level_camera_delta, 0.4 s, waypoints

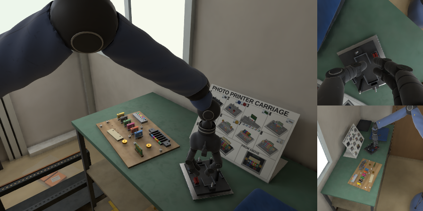R 165 654 695, 0 100 -1, -96 0 29, 16, tips 0 -20 177, 15 17 178, -15 19 178. Base. Camera 736, 0 47 88, 100 1 0

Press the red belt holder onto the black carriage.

R493493497502452494515t500493500i500509500m500507500 B500500500
